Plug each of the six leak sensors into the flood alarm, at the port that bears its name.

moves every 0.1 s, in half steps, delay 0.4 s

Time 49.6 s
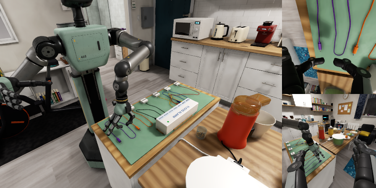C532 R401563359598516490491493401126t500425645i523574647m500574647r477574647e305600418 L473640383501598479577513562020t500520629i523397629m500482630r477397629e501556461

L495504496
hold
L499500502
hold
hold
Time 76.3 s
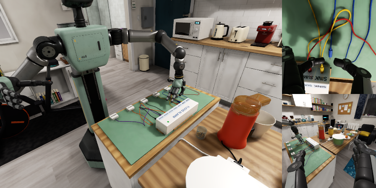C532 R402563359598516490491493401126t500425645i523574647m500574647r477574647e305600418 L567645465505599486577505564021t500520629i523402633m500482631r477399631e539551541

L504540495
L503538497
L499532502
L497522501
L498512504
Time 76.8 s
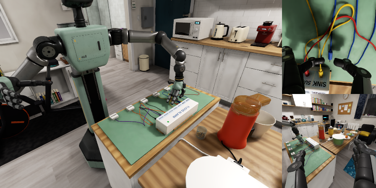C532 R402563359598516490491493401126t500425645i523574647m500574647r477574647e305600418 L568652464505599486577505564021t500520629i523402633m500482631r477399631e539554538

L498506504
hold
Lm500499501
hold
Lr500498498
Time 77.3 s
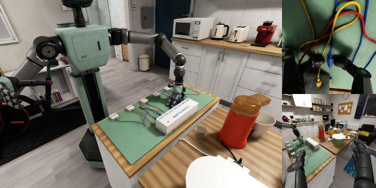C532 R401563359598516490491493401126t500425645i523574647m500574647r477574647e305600418 L569657464505599485577506564020t500520629i523402633m500483630r477399631e538556537

Lt500496500m500503501
Lt500495500m500504501
hold
Lt500496501m500504501
Lt500497501m500504501
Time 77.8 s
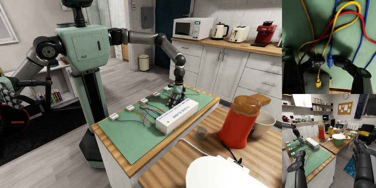C532 R401563359598516490491493401126t500425645i523574647m500574647r477574647e305600418 L569657464505599485577506564019t500520629i523402633m500483630r477400631e538556537

Lt500497500m500500501
Lt500500499i500496497m500502499r500498498
Lt500497497i500498499m500508496r500500499
L500504504t500494496i500502502m500512494r500503503
Li500507505m500512494r500505504
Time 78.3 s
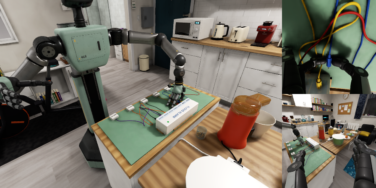C532 R401563359598516490491493401126t500425645i523574647m500574647r477574647e305600418 L568657464505599485577506564011t500514629i523402633m500486631r477400632e538556537

Li500508506r500506504
Lt500494497m500510496r500506504
Li500507505r500507504
Lr500507504
Lt500493497m500511495r500507504
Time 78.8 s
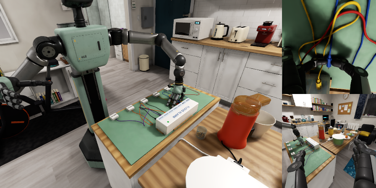C532 R401563359598516490491493401126t500425645i523574647m500574647r477574647e305600418 L568657464505599485577506564007t500514628i523403634m500489629r477406636e538556537

Lr500507504
Lt500492495i500507505m500513493r500507504
L502496505t500486491m500522485r500506503
L502484505500498500500t500481486m500529477
L499466502496500505500i500507504r500506503
L493448497491500511500t500480486i500506504
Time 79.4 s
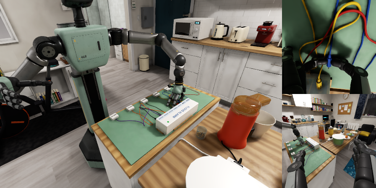C532 R401563359598516490491493401126t500425645i523574647m500574647r477574647e305600418 L568657464504599485577506564006t500513628i523405635m500489629r477413640e538556537

L486436492485500518500i500505503m500529476r500504502
L479432484480502524500i500506503
L466446473479502528500i500503501
L453462459478502529500i500503501e500494500
L439482446478502529500i500503501e499506493
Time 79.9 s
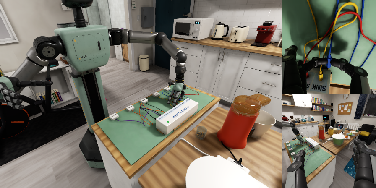C532 R402563359598516490491493401126t500425645i523574647m500574647r477574647e305600418 L567649463499598481576514564005t500512628i523413641m500489630r477420644e538553541

L432494438479502528500i500505502
L428506436479500526500
L432512438483500523500
L446522445484502521500
L467530452485502518500
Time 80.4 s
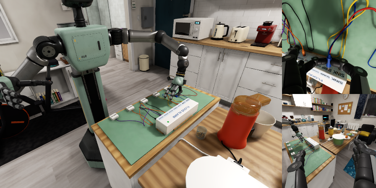C532 R402563359598516490491493401126t500425645i523574647m500574647r477574647e305600418 L555638452474589462570545556005t500512628i523419644m500489630r477422645e538554542

L488536468487500514500
L501534478491500511500
L507526490495500506500
L507516494497500503500
L504508500
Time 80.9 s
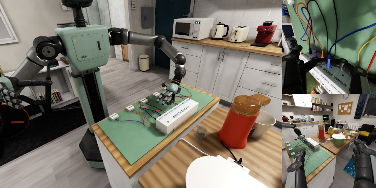C532 R402563359598516490491493401126t500425645i523574647m500574647r477574647e305600418 L541644436458576450560565547005t500512628i523422645m500489630r477422645e537563535

L502504501
hold
hold
hold
hold
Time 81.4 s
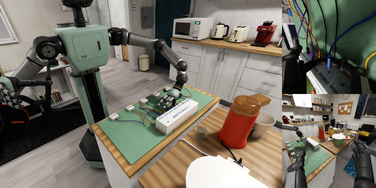C532 R402563359598516490491493401126t500425645i523574647m500574647r477574647e305600418 L542649434454572447557569545005t500512628i523422645m500489630r477422645e537565531

hold
L500498500499500502500
L503498499501500503500
L503498497503502503500
L506496496504504502500
L506496496504504502500
L505496494
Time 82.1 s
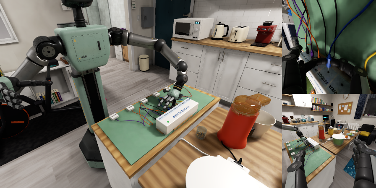C532 R401563359598516490491493401126t500425645i523574647m500574647r477574647e305600418 L543650434454571447556570545005t500512628i523422645m500489630r477422645e537566530

L504500495
L505498494
L507498494
L508498493
L509496491
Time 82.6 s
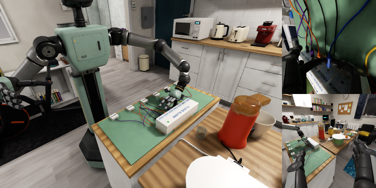C532 R402563359598516490491493401126t500425645i523574647m500574647r477574647e305600418 L544649432451572450556569545005t500512628i523422645m500489630r477422645e537565524

L509496491
L509498491
L511496490
L512494488
L516494485
